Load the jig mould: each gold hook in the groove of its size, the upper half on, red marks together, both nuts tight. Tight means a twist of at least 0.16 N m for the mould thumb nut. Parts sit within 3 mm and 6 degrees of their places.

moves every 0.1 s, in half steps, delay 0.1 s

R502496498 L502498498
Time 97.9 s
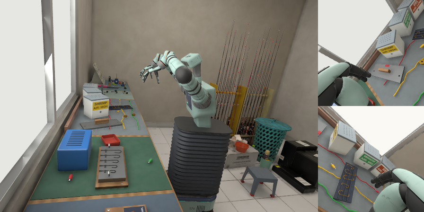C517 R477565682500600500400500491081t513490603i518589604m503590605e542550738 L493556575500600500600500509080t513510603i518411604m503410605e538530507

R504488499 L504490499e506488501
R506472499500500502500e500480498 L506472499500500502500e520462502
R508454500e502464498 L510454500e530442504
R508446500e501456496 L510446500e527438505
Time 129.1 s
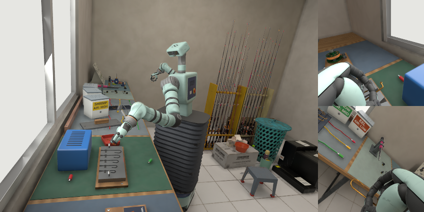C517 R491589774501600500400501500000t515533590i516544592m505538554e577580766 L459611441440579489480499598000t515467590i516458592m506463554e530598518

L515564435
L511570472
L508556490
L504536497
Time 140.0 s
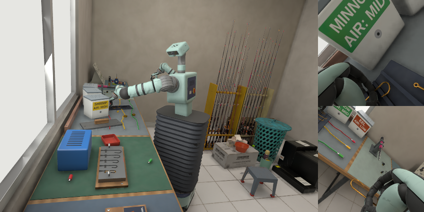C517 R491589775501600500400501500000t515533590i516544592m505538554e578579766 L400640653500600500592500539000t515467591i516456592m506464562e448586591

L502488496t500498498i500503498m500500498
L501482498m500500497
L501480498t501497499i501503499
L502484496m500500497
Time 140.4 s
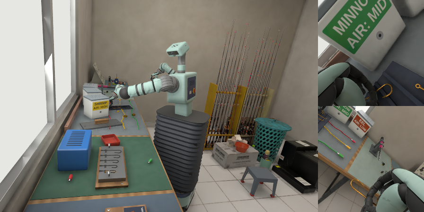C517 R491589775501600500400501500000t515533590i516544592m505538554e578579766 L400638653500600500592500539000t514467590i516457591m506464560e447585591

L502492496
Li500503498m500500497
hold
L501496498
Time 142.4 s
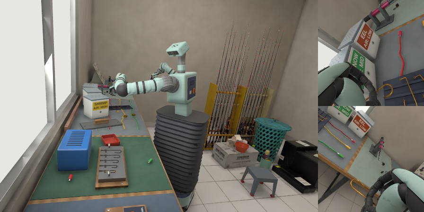C517 R491589774501600500400501500000t515533590i516544592m505538554e578579766 L409610655501600500581500442000t515467590i516457592m506463554e446575569

L503474504500556500500
L503474504500556500500
L503474504500554500500
L503474504500554500500
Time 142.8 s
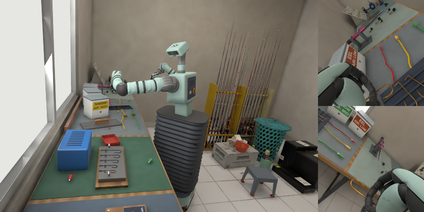C517 R491589774501600500400501500000t515533590i516544592m505538554e578579766 L409605656501600500551499414000t515467590i516457592m506463554e446573568

L502474505500556500500
L500474504500556500500
L500476504500554500500
L500476504500554500500
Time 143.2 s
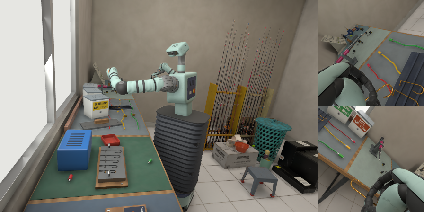C517 R491589774501600500400501500000t515533590i516544592m505538554e578579766 L409600658501600499511499401000t515467590i516457592m506463554e445572574

L499474506500554500500
L499474506500554500500
L499476506500554500500
L497476505500552500500
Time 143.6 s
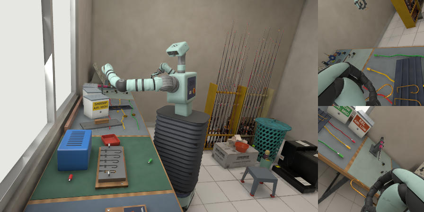C517 R491589774501600500400501500000t515533590i516544592m505538554e578579766 L408595659501600499469500405000t515467590i516457592m506463554e443568585

L497476505500546500500
L499478506501538503500
L500480504499526502500
L498480504499514502500t501496498
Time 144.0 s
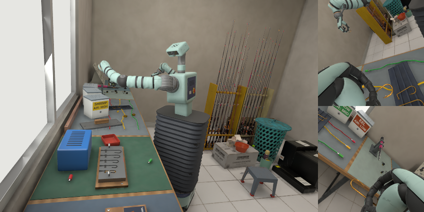C517 R491589775501600500400501500000t515533590i516544592m505538554e578579766 L408591661500600500440500420000t515467590i516457592m506463554e443562597

L499486502500506500500
L501492498500502500500
L502496496
hold
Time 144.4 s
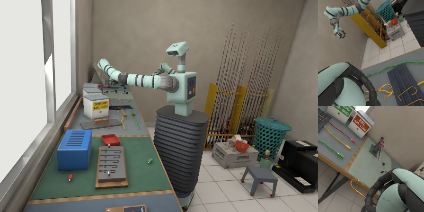C517 R491589775501600500400501500000t515533590i516544592m505538554e578579766 L407589662500600500436500423000t515467590i516457592m506463554e443560599

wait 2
E495500
E477500
E449500
E417499
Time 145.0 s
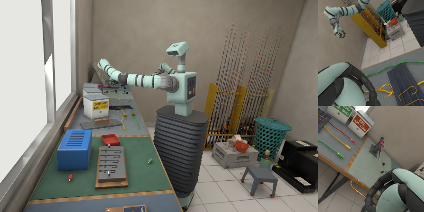C517 R491589775501600500400501500000t515533590i516544592m505538554e578579766 L407589662500600500436500423000t515467590i516457592m506463554e443560599

E388499
E366499
E352499
E348499
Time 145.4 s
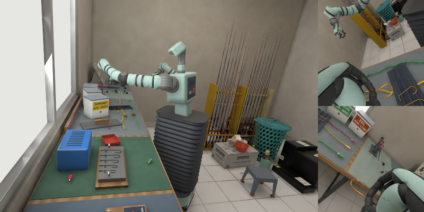C517 R491589775501600500400501500000t515533590i516544592m505538554e578579766 L407589662500600500436500423000t515467590i516457592m506463554e443560599

E353499
E369499
E393499
E425499
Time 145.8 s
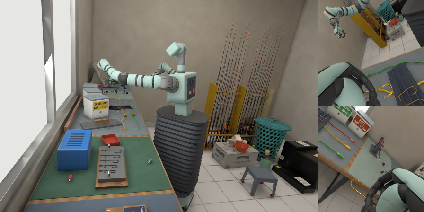C517 R491589775501600500400501500000t515533590i516544592m505538554e578579766 L407589662500600500436500423000t515467590i516457592m506463554e443560599

E458499
hold
hold
hold
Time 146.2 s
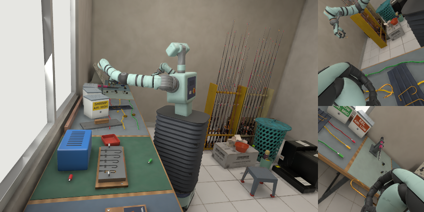C517 R491589775501600500400501500000t515533590i516544592m505538554e578579766 L407589662500600500436500423000t515467590i516457592m506463554e443560599

hold
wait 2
B500501502
B497506510
B494515524
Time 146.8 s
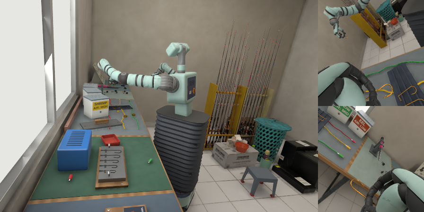C517 R490589774501600500400501500000t515533590i516544592m505538554e576579765 L407589661500600499437500422000t515467590i516457592m506463554e444560597

B490524539
B486531552
B483536561
B481540567
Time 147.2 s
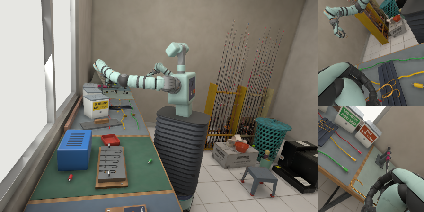C517 R472589751501600500401501487000t515533590i516544592m505538554e556579752 L404589628500600499448500415000t515467590i516457592m506463554e450561565

B480542570
B481540568
B482537563
B485533556
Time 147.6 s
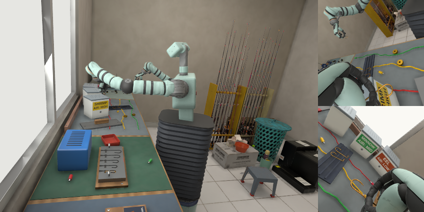C517 R450588710500600501406501466000t515533590i516544592m505538554e532579729 L410589575500600500467500406000t515467590i516457592m506463554e467560524

B488527545
B492519531
B496510516
B499505509
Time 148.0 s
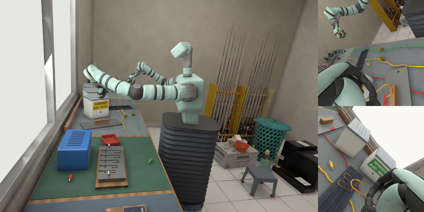C517 R442588683500600501411501455000t515533590i516544592m505538554e522579715 L418589545500600500478500402000t515467590i516457592m506463554e478560506

B501509515
B502520529
B502530544
B501538555
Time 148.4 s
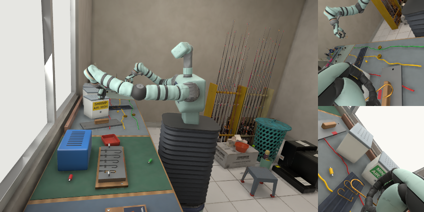C517 R435590672501600499414500449000t515533590i516544592m505538554e511579703 L420588532500600499485499401000t515467590i516457592m506463554e486560490

B501543564
B501546568
B501546569
B501544567
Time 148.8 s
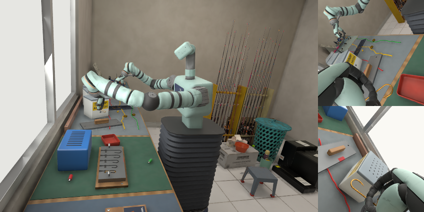C517 R423589622500600501426501433000t515533590i516544592m505538554e490579669 L436589482500600500505500400000t515467590i516457592m506463554e509560456

B501540560
B501534550
B501526538
B501516524
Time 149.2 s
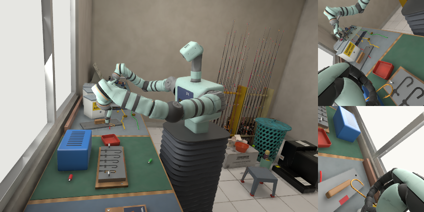C517 R420588579500600501438501421000t515533590i516544592m505538554e479579641 L457589444500600500522500402000t515467590i516457592m506463554e531560433

B500506510
hold
hold
hold
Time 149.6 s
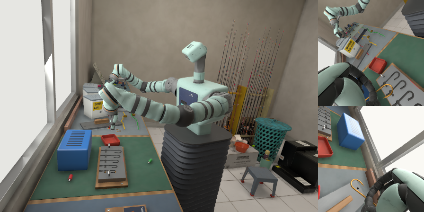C517 R420589574500600501441501420000t515533590i516544592m505538554e478579638 L461588439500600500525500403000t515467590i516457592m506463554e533560431

hold
hold
hold
hold
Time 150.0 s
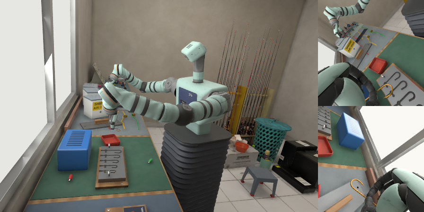C517 R420589573500600501441501420000t515533590i516544592m505538554e478579638 L461589439500600500525500403000t515467590i516457592m506463554e533560431

L504500502
L504518502
L502540500
L502568498
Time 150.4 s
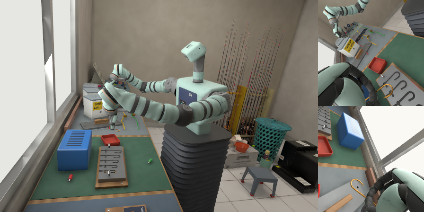C517 R420589574500600501441501420000t515533590i516544592m505538554e478579638 L461592439500600500525500403000t515467590i516457592m506463554e533563431

L502590500
L502600502
L502598502
L502586502500498502500
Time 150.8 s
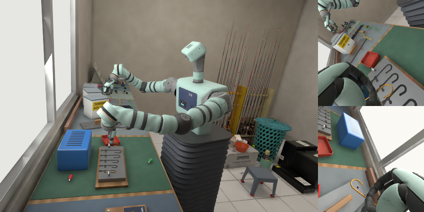C517 R420589573500600501441501420000t515533590i516544592m505538554e478579638 L461612439501600500525500403000t515467590i516457592m506463554e534574433

L502568500
L504546500
L504528500
L504512500
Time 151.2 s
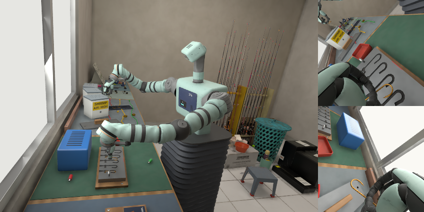C517 R420589574500600501441501420000t515533590i516544592m505538554e478579638 L460627440500600500525500403000t515467590i516457592m506463554e533580436

hold
hold
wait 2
L506496500
hold
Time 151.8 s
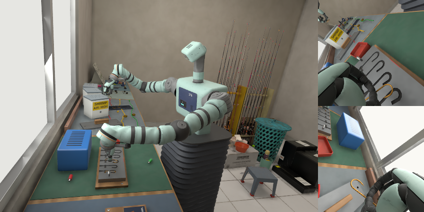C517 R420589574500600501441501420000t515533590i516544592m505538554e478579638 L460628440500600500525500403000t515467590i516457592m506463554e533580436

hold
hold
L504512500500502500500
L504528500
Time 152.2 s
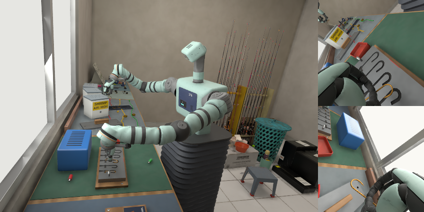C517 R420589574500600501441501420000t515533590i516544592m505538554e478579638 L461629440500600500525500403000t515467590i516457592m506463554e533580437

L502528500500502500500
L502520500
L504512500
L504508500
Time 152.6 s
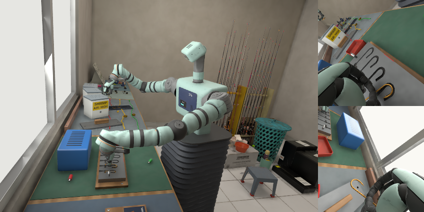C517 R420589574500600501441501420000t515533590i516544592m505538554e478579638 L460635439500600500524500403000t515467590i516457592m506463554e531581440

L504504500
hold
hold
hold
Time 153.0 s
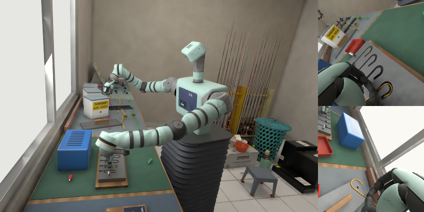C517 R420589574500600501441501420000t515533590i516544592m505538554e478579638 L460636439500600500524500403000t515467590i516457592m506463554e530581440

Lt501498499i500501499
Lt499500500i500501500
Lt500501500i500499500
Lt500502500i500498500
Lt500503500i500497500
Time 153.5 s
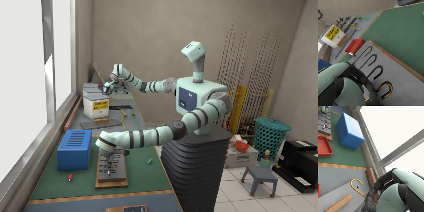C517 R420589574500600501441501420000t515533590i516544592m505538554e478579638 L460636439500600500524500403000t515468590i516456592m506463554e530581440

Lt500503500i499495500m500501503
Lm500501504
hold
Lm500500502
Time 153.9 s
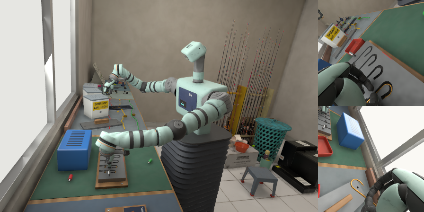C517 R420589574500600501441501420000t515533590i516544592m505538554e478579638 L460636439500600500524500403001t515471590i515451592m506464558e530581440

Li500499500
hold
Lt500499500
hold
R507498489 L506490500
R512504471 L506482500
R518510445500494500500 L506472500m500500502
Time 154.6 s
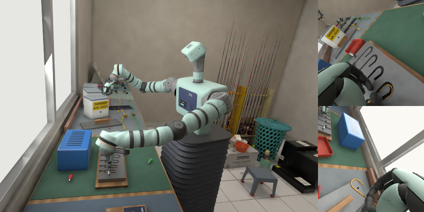C517 R421590571500600501441501420000t515533590i516544592m505538554e477580637 L460634439500600500524500403000t515470590i515450592m506464559e531581439

R526518420500488500500 L504464500m500500503
R531522406500484502500e470530444 L508452497500496500500t500501500
R534524398498480500500e469536433 L521436494500492500500
R536524395498476500500e470532427 L537434489502482500500m499500501e559494440
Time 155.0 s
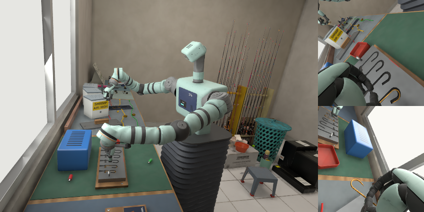C517 R427595551500600501450501413000t515533590i516544592m505538554e471585626 L462624439500600499527499404001t515471590i515450592m506464561e536580433

R536524395500474500500e472530422 L556444480502468500500e584500430
R534524394500474500500e476530418 L570456477502460500500
R534524394498476500500e483528414 L574466476502458500500
R534526396498476500500e487528413 L574472474502456500500
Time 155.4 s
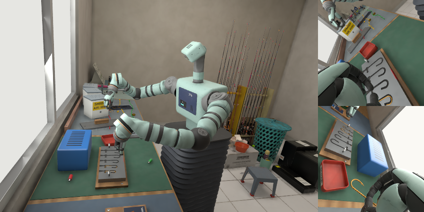C517 R434601527500600501468501405000t515533590i516544592m505538554e466591609 L475614434500600499552500415001t515471590i515450592m505464562e557580418

R534526396498476502500e493524411 L574474474502456500500
R534526396498476502500e497520409 L572474474502458498500
R532524398498476500500e501516406 L571470469502458498500
R532526398498476500500e507514404 L569470467500458500500
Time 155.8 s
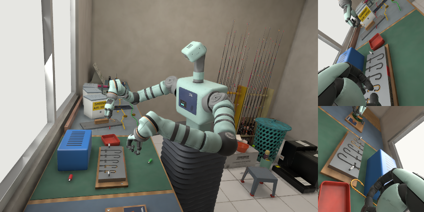C517 R441608504500600501486501401000t515533590i516544592m505538554e465595589 L491608428500600500578500437001t515471590i515450592m505464562e579576411

R534526398498476500500 L565468463500458500500
R532526398498476502500 L559464460502458500500
R532526398498476502500 L555464458502458500500
R532526398498476500500 L550462454500458498500
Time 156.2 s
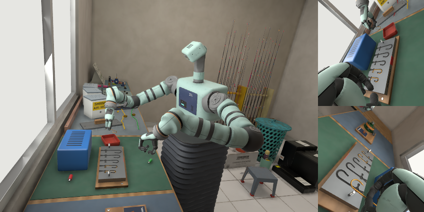C517 R448614481500600501506501400000t515533590i516544592m505538554e468594568 L504602419499600500594501465001t515471590i515450592m505464562e598565409

R530528398498476500500 L546460449500458498500
R530528400498478500500 L538460447500460500500
R530524402498482502500 L532462448500462500500
R526528418498488502500 L528464454498470500500
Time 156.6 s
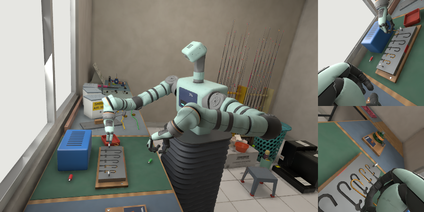C517 R455621457500600501523501403000t515533590i516544592m505538554e476587546 L513594407500600500600500496001t515471590i515450592m505464562e609552411

R518538443 L521468460498480500500
R510538469 L516476471500490500500
R503532490 L511482483500496500500
R500518502 L507488490
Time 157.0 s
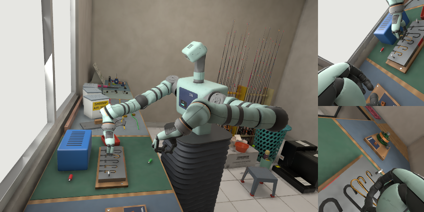C517 R458629448500600501525501403000t515533590i516544592m505538554e483582535 L516589399499600500600501506001t515471590i515450592m505464562e612547413

R500506506
hold
hold
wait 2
R502496506 L500496504
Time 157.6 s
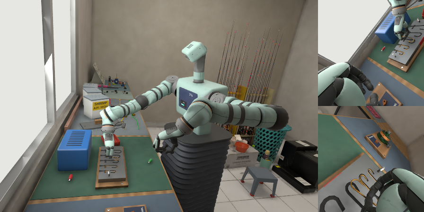C517 R458630448500600500524500403000t515533590i516544592m505538554e483583535 L517588398500600500600500506001t515471590i515450592m505464562e612546413

R501496508 L500496506
L500498506
R502496506
hold
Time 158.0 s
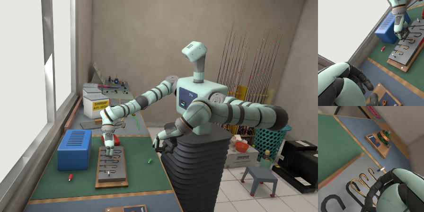C517 R457630449500600500524500403000t515533590i516544592m505538554e482583536 L516589399500600500600500506001t515471590i515450592m505464562e611547413

hold
R502508504
R502518504500498500500
R502516504
R502510504
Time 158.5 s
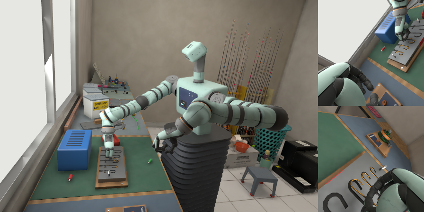C517 R457633449500600500525500403000t515533590i516544592m505538554e484583535 L516589399500600500600500506001t515471590i515450592m505464562e611547413

R502508504
R502506506
R502502504
hold
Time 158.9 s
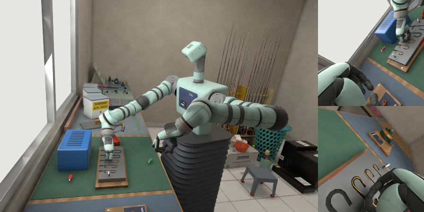C517 R457636449500600500525500403000t515533591i516543591m505538554e484582533 L516589399500600500600500506001t515471590i515450592m505464562e611547413

hold
L502496502
hold
R504498506500496500500
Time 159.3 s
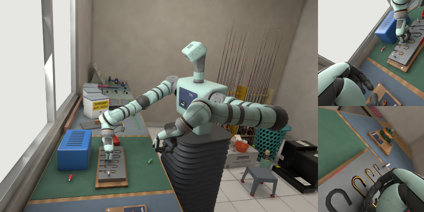C517 R457636448500600500525500403000t515533591i517543591m505538554e485582533 L516588399500600500600500506001t515471590i515450592m505464562e611547413

R504498506500492500500
R504498506500494500500
hold
hold
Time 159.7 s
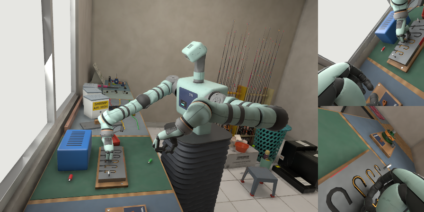C517 R457636449500600500529500404000t515533591i517544591m505538554e485580531 L516588399500600500600500506001t515471590i515450592m505464562e611547413

Ri500498499
Rt500501500i500499500
Rt500499500i500501500
Rt500498500i500502500
Rt500497500i500503500
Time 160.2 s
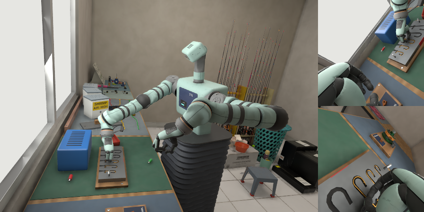C517 R457636449500600500529500404000t515533590i516544591m505538554e485580531 L516588399500600500600500506001t515471590i515450592m505464562e611547413

Rt500496500i500503500
Ri500503501
Rt500497501i500503501
Rt500497501
Ri499503501
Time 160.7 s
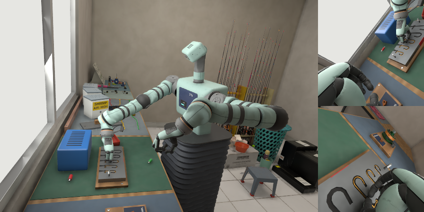C517 R457636449500600500529500404001t515529590i516548591m505538554e485580531 L516588399500600500600500506001t515471590i515450592m505464562e611547413

hold
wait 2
R502484506t500495501i499506501m500499503
R501468508i499507501m500500505e480504519
R503448516t499499500i499503500m500499506
